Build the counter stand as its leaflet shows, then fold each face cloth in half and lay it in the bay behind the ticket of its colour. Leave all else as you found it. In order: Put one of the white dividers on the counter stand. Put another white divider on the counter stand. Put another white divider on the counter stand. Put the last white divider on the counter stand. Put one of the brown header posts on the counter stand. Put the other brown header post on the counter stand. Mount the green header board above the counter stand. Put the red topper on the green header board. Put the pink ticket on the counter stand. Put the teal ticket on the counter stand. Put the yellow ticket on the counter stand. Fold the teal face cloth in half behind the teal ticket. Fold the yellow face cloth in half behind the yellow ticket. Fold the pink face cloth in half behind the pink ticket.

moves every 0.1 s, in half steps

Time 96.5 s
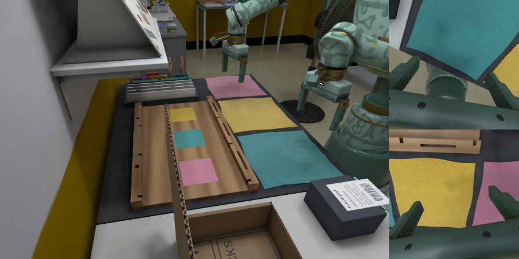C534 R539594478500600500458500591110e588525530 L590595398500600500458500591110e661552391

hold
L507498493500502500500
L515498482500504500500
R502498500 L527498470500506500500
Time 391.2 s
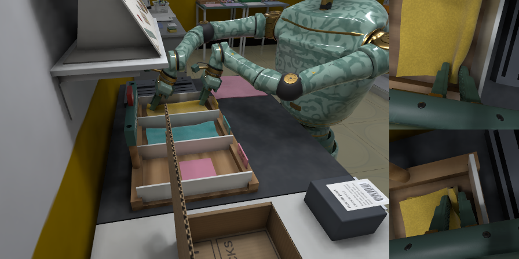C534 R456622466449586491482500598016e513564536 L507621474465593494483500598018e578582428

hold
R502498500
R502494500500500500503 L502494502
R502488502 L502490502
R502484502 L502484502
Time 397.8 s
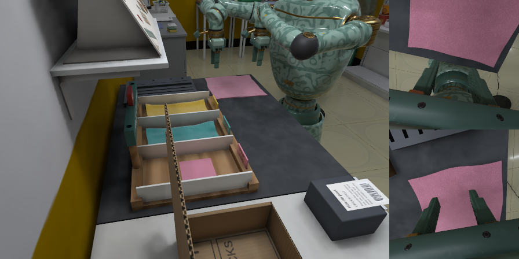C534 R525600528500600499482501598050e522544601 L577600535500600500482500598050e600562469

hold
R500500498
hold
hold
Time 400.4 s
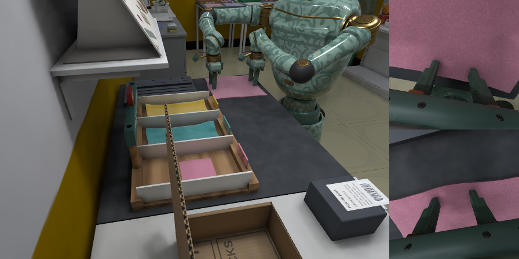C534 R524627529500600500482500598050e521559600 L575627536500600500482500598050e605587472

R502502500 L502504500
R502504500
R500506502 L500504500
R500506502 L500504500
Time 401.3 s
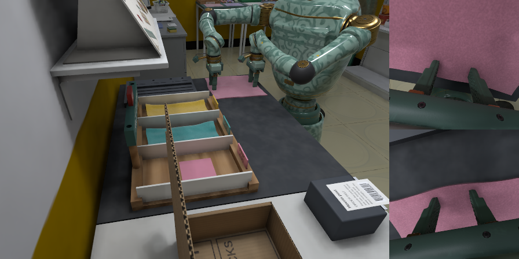C534 R524628529500600500482500598050e521560600 L575628536500600500482500598050e605588472

hold
R500504500
hold
hold
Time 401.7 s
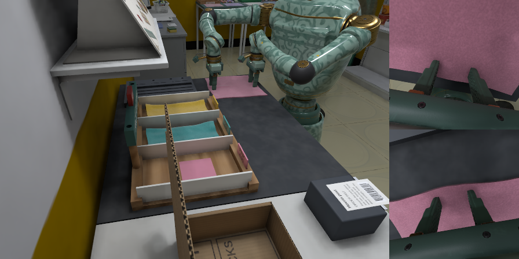C534 R524628529500600500482500598044e521560600 L575628536500600500482500598050e605588472

hold
R500504502500500500494 L500504500500500500494
hold
hold
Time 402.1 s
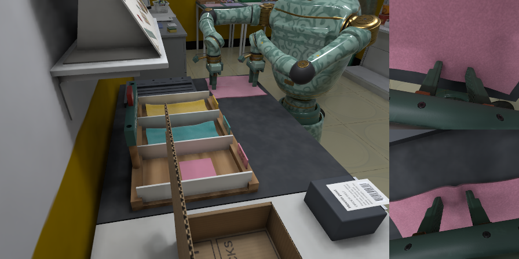C534 R524628529500600500482500598039e521560600 L575628536500600500482500598039e605588472

R500506500
R500506500500500500495 L500504500500500500495
hold
R502504502500500500494 L502504500500500500494
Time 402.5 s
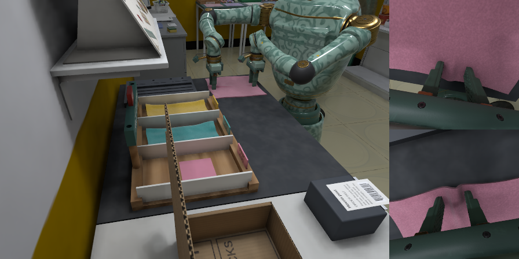C534 R524628529500600500482500598030e521560600 L575628536500600500482500598030e605588472

hold
R500504500500500500494 L500504500500500500494
hold
R500506500500500500495 L502504500500500500494
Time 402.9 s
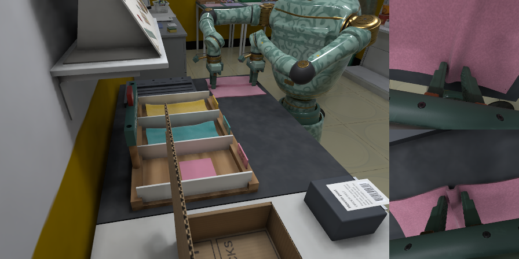C534 R524628529500600500482500598020e521560600 L575628536499600500482500598019e605588472

hold
R500504502500500500494 L502504500500500498495
hold
R502506500500502498495 L500506500500498500494
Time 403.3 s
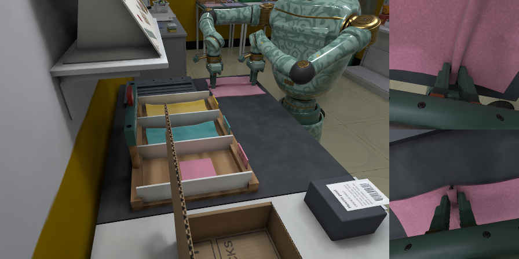C534 R524628529500600500482500598012e521560600 L575628536500600500482500598011e605588472

hold
R500504500500500500495 L502504500500500500496
hold
R500506500502500500495 L500504500500500500495
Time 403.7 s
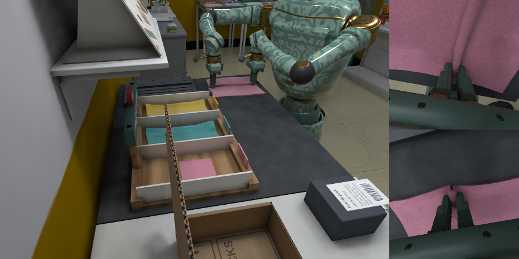C534 R524628529500600500482500598009e521560600 L575628536499600500482500598009e605588472

R500506500502500500495 L500504500500500498495
R500504500500500500495 L502504500500500498495
R500504500500500500495 L502504500500500500495
hold
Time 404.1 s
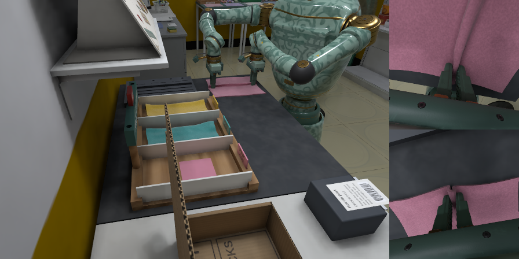C534 R524628529500600500482500598009e521560600 L575628536499600500482499598008e605588472

hold
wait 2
R500498500 L500498500
R502490500 L500490500
R502480500498500500500 L502480500
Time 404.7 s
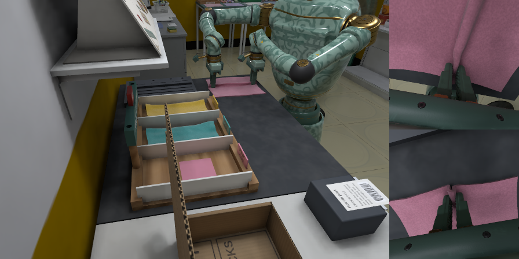C534 R524627529500600500482500598008e521560600 L575627536500600500482500598008e605587472

R502470500 L502470502498500500500
R502464502 L502462502
R500462502 L502462500
R500462500500500502500 L500462500e492472497
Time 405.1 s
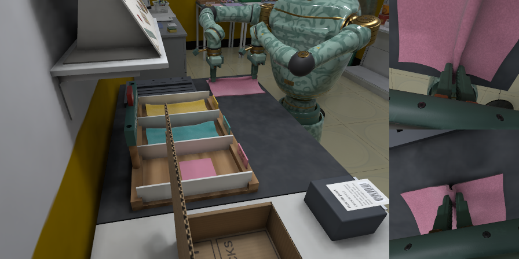C534 R524619529500600499482501598008e521555601 L575619536500600500482500598008e602579471

R502462500499500504500 L500460500500500502500e492472499
R500460500499500506500 L500460500499500504500e492468497
R500462500498500510500 L500462500499500506500e494466497
R500462498498500510500 L500462500499500506500e494468497
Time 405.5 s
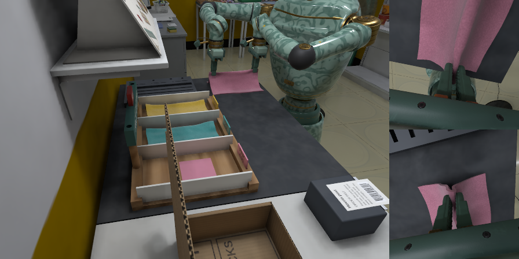C534 R524611529494600498482501598008e521550602 L575610536496600499482500598008e601572470

R500462498498500510500 L498462500499498508500e494468497
R498462500498500510500 L498462498499498508500e496466497
R498462500498500510500 L498460498499500506500e498466498
R498460498498500512500 L498460500499500506500e498466500
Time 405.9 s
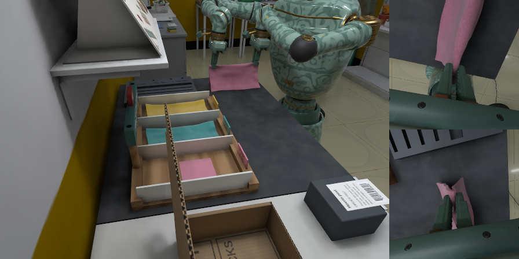C534 R523602528486599497482501598008e522545602 L575601535491600498482500598008e600564470

R498460498498500512500 L496462499499500508500e498468500
R496460497498500512500 L494460497497500508500e498468500
R492460497498500514500 L492460497497500508500e500466500
R491460495498500514500 L488460496498500510500e500468500
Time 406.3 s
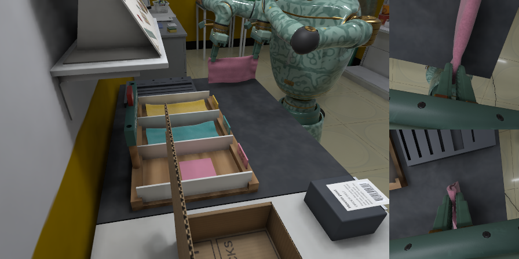C534 R522593528476597495482501598008e523539602 L573593535485599497482501598008e600557470

R489460494498500512500 L488460496498500510500e503470496
R487462494498500512500 L486462496499500508500e502474500
R487462494498500514500 L484464496499500508500
R485468494498500514500 L483470495498500510500
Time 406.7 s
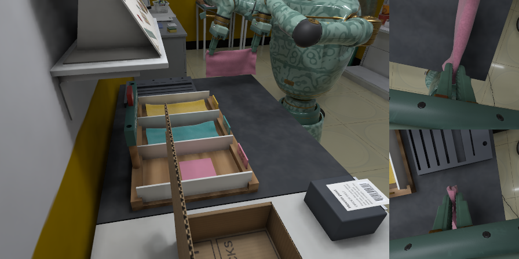C534 R519585526467594494482500598008e524534601 L570585534478597496482500598008e600551470

R481472491498500514500 L481472493498500510500
R477474490498500516500 L475474492498500510500
R471476490496500516500 L471478491498500510500
R467480489496500514500 L469480491498500510500
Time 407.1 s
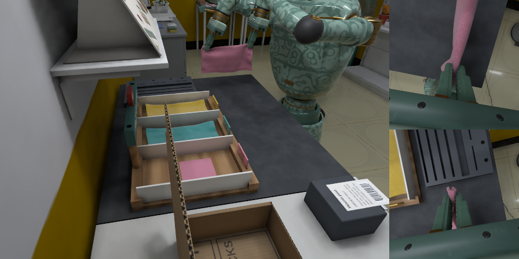C534 R513580524457590492482501598008e525532600 L563579532471596495482500598008e601548470

R467482489498500514500 L467484491498500510500e495508507
R475486490498498512500 L475488492e495510505
R483492493499500508500 L483492495499500504500e497506504
R492496497 L492494499
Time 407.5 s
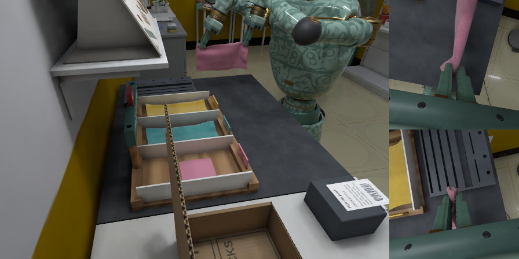C534 R508577522451587491482500598008e525532599 L558577530467594494482500598008e600549470

R498498500 L500498500
hold
hold
hold
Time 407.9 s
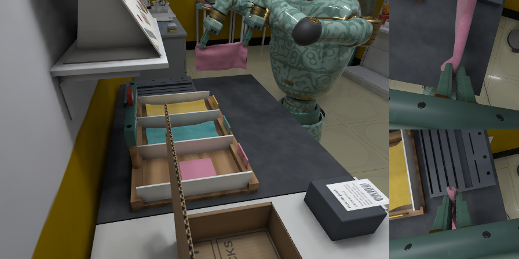C534 R507577522451587491482500598008e525532599 L558577530467594494482500598008e600550470

hold
hold
R504500501 L502500502
hold
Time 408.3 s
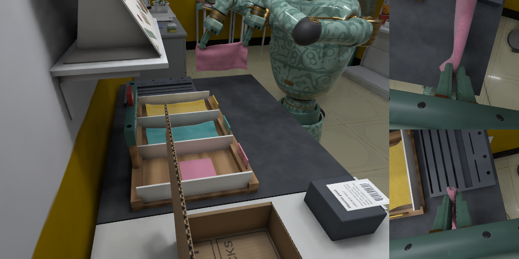C534 R508578522451587491482500598008e525532599 L558577531467594494482500598008e600550470

R502498502
hold
hold
hold
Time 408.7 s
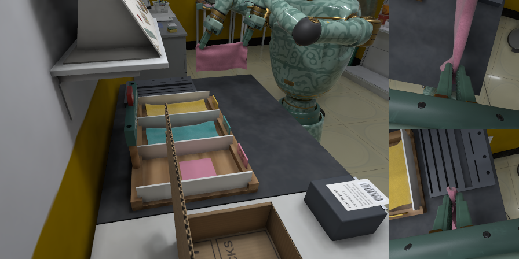C534 R508577522451587491482500598008e525532599 L558577531467594494482500598008e600550470

hold
hold
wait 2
B501502500
B503504500
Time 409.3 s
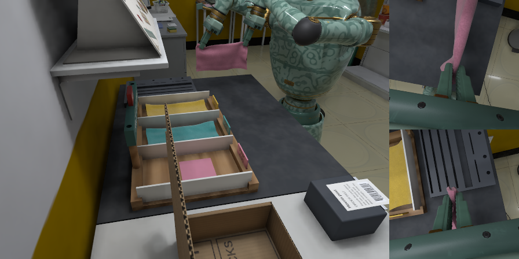C534 R508577522451587491482500598008e525532598 L558577530467594494482500598008e600550470

B505506500
B506508500
B507510500
B508512500
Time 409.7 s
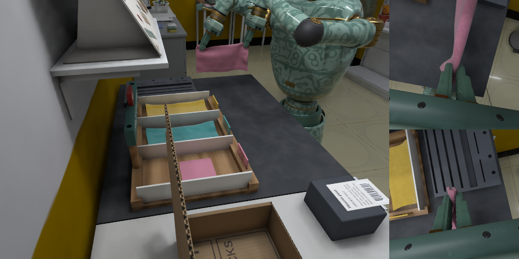C534 R508577517451587491482500598008e525532594 L558577525467594494482500598008e600550466

B510514500
B512516500
R500500498 B513518500
B514519500
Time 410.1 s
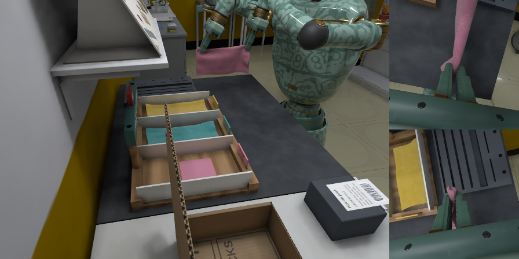C534 R508578507451587491482500598008e525532585 L558577516467594494482500598008e600550457

B515520500
B516522500
B517524499
B518525499
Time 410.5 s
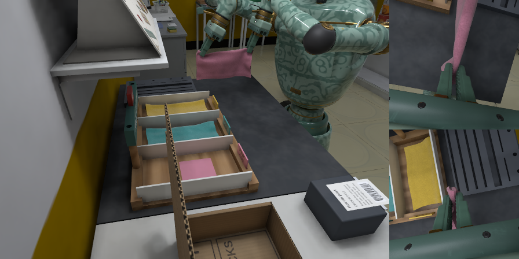C534 R508578495451587491482500598008e525532574 L558577504467594494482500598008e600550445

B519526500
B519527500
B520528500
B521529500
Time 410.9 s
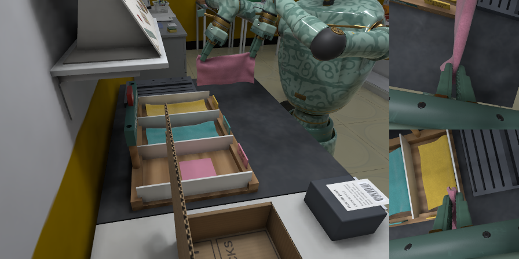C534 R508577480451587491482500598008e525532559 L558577489467594494482500598008e600550430

B522530500
B522531500
B522531500
B523531500
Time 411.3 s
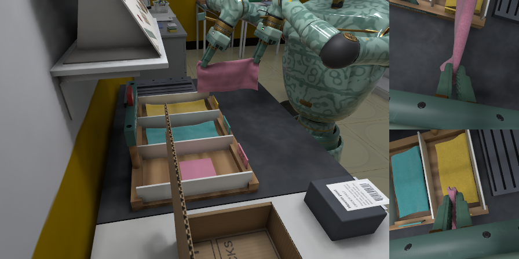C534 R508577463451587491482500598008e525532542 L559577472467594494482500598008e600550414

B523531500
B522532500
B522532500
B523531499
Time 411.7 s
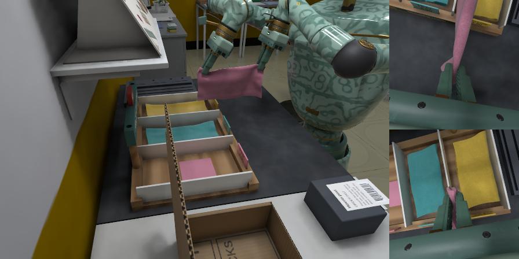C534 R508577446451587491482500598008e526532525 L559577454467594494482500598008e600550396

B523530499
B522530500
B521530500
B521530500
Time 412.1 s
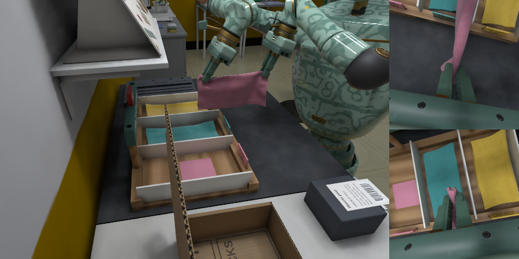C534 R508577430451587491482500598008e526532508 L559577438467594494482500598008e600550380

B521529500
B520527500
B519526500
B518525500
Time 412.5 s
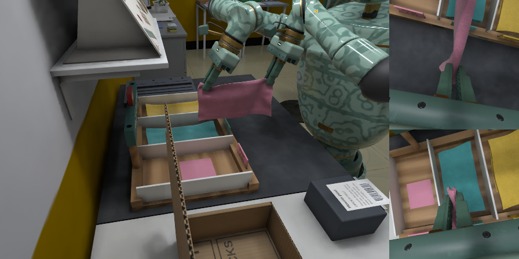C534 R508578415451587491482500598008e526532493 L558577423467594494482500598008e600550364

B517524500
B516522500
B515521500
B514519500
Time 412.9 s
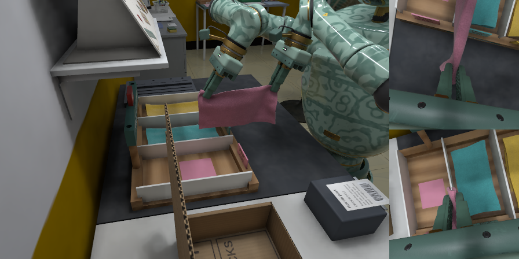C534 R508578403451587491482500598008e526532480 L558577411467594494482500598008e600550352

B513517500
B511516500
B510514499
B509512500
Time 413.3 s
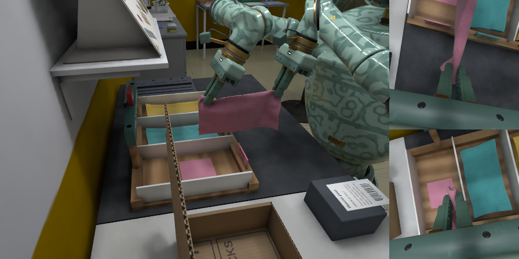C534 R508577394451587491482500598008e526532472 L559577403467594494482500598008e600550343

B507511500
B506509500
B505506500
B503504500
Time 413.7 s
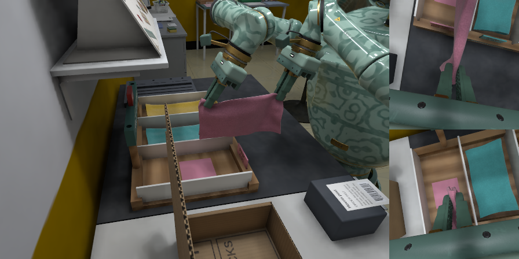C534 R508578390451587491482500598008e526532467 L558577398467594494482500598008e600550338

hold
hold
hold
hold
hold
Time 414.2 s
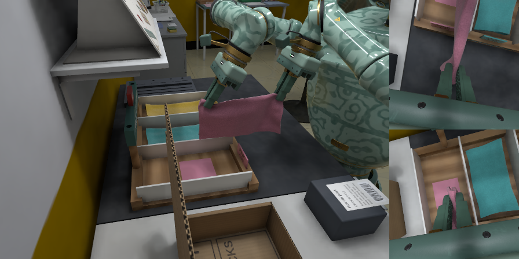C534 R508578390451587491482500598008e526532466 L559577398467594494482500598008e600550338

hold
hold
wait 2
R496498499500500502500 L494498499500500502500
R488498498499500504500 L488498498
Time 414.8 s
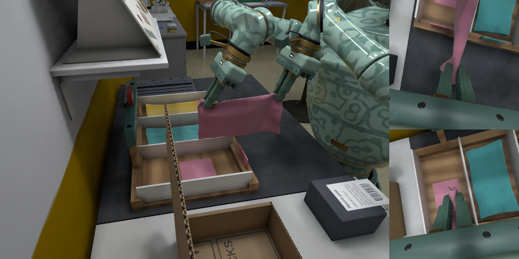C534 R507577390450586491482500598008e526532466 L558577398467594494482500598008e600550338

R478500497499500508500 L480500497499500504500
R472500496498500510500 L472500498499500508500
R468500497498500512500 L468500497499500508500
R466500497496500512500 L468500495499500508500
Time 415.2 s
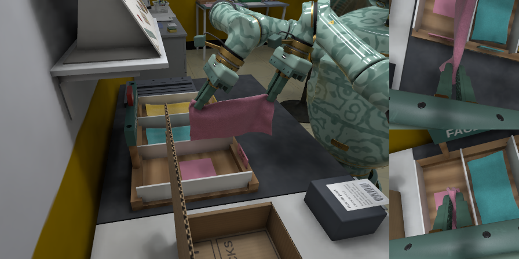C534 R501578389444582490483500598008e525534466 L551577397463592493482500598005e599553340

R466502497496498512500 L466500495499500508500e494526511
R468502497498498514500 L466500497499500508500
R466502497498500514500 L468500497499500508500e497512508
R466502495498500512500 L468502495498500510500e497504504
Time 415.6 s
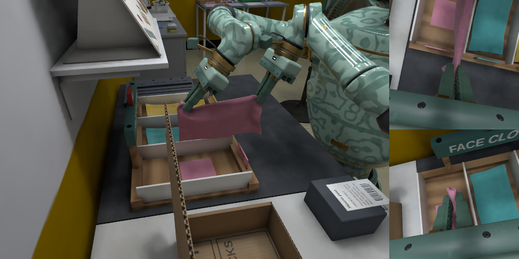C534 R493578388437577489482500598008e524537467 L543578396458590492482500598005e598557342

R468502495496500512500 L466502495498500510500
R468504497496500512500 L468502497499500508500
R466504497499500508500 L468502497499500506500
R468506497499500506500 L468504497499500506500
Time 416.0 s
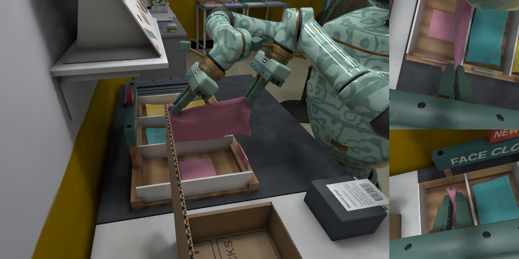C534 R486580387432572488482500598008e523541466 L536579395453588491482500598005e597559344

R468506495499500506500 L466508495499500506500
R468508497499500506500 L468510497499500506500
R468510497497500506500 L470510497499500506500
R470510497497498506500 L470510497499500506500
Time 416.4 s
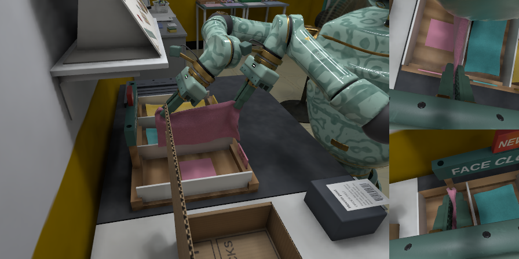C534 R478582386429570487482500598008e523544466 L528581394450586491482500598005e596563347

R474514498499498504500 L474514500499500506500
R476516500 L476516500
R478520501500500500500 L480520501500500500500
R480524499501500496500 L482526501500500498500
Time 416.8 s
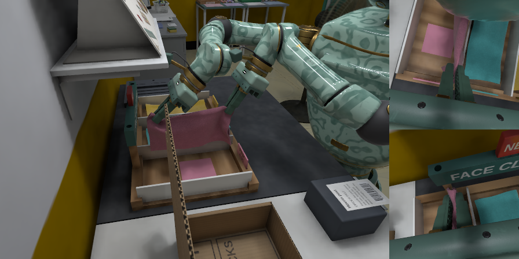C534 R473587386429570487482500598008e522547465 L523586394450586490481500598005e596567350

R484526502501500494500 L487530504500502498500
R489528504501500494500 L493530507503502496500
R495528509501500496500 L495528507503500496500
R498524510501500496500 L498524510501500496500
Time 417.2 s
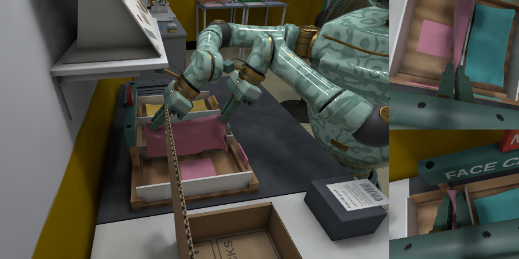C534 R471593388432573488482500598008e522550465 L520593395452587491482500598005e595570353

R501520508501500496500 L500520510501500496500
R501514506 L503514509501500496500
R501506504500500498500
L502500500
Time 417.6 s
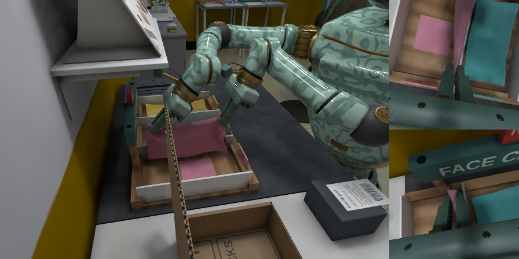C534 R471596389434574488482500598008e522552466 L520595396454588492482500598005e595571354

hold
hold
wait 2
R500498498
hold
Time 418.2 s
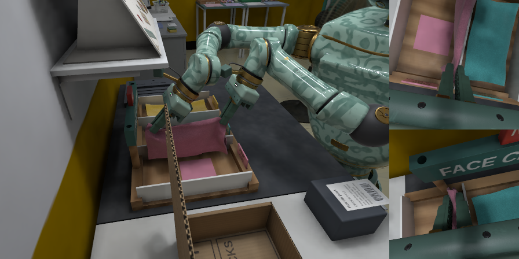C534 R470596388434574488482500598008e522552466 L520595396454588492482500598005e595571354

hold
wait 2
R500504502 L502502500
R501510504 L502508502
R501512504500500498500 L502512502500500498500
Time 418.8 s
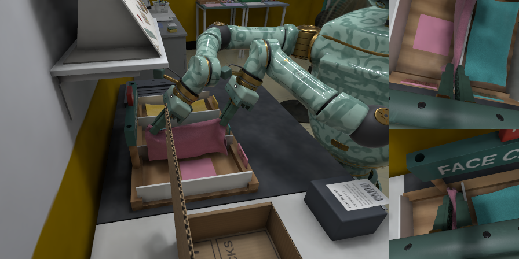C534 R471597389434575488482500598008e522552466 L520597396454588491482500598005e595571354

R502514500501502496500 L502514500
R503512490 L505514491
R505510481500500498500 L507510481500500498500
R506510477 L505510479
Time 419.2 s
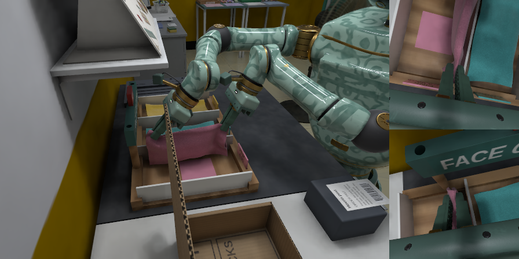C534 R471600386436576489482500598008e522553464 L521600393456589492482500598005e596573353

R505510479500500498500 L505510481
R505510481501500496500 L505510481500500498500
R505510481e503498478 L505510481
R505510481500500498500 L505512481500500498500e508516489
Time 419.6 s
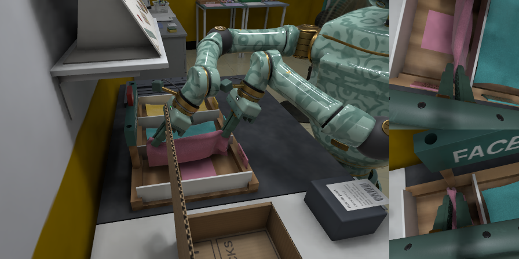C534 R472603382438578489483500598008e522554458 L522602389457590492482500598005e597575349

R505510481500500498500 L507512483
R503514482500500498500 L505514483500500498500
R505514483500500498500 L505514483
R505514483501500496500 L505514483500500498500
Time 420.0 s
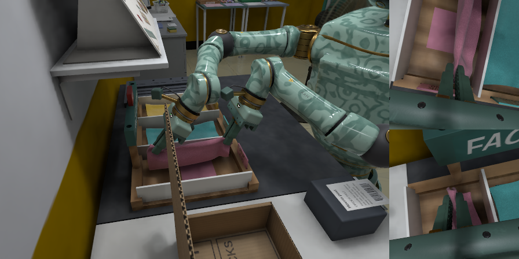C534 R473606377440579490483500598008e523555454 L523606385458590492482500598005e599578347

R505514483 L505514483500500498500
R505514483500500498500 L505516483500500498500
R504514484500500498500 L504514484500500498500
R503506490 L503506490
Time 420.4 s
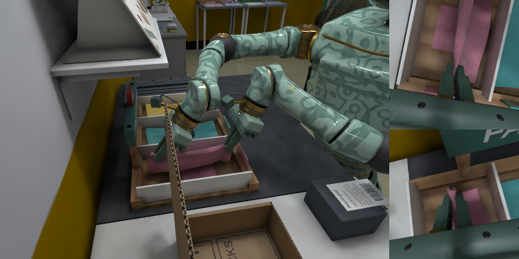C534 R473610374442581490483500599008e524557449 L523609381459591492482500598005e600581344

hold
hold
hold
R500502498500500498500 L502502498
R501506494 L503506494502500498500
